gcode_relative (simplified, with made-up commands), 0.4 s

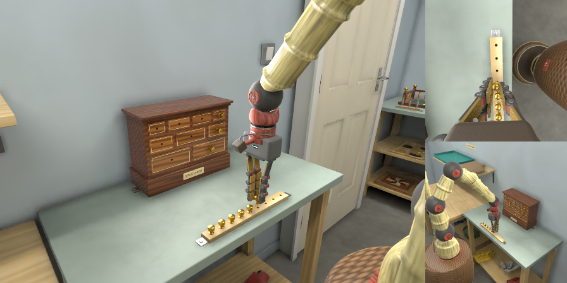R 431 95 53, 1 0 -100, -95 -30 -1, 15. Base. Camera -142 471 462, 86 -36 -35, -39 -92 0

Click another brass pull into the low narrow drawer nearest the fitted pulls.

G91 G1 X29.5 Y7.0 Z52.8 A5.6 B-21.2 C-1.9 S7.5
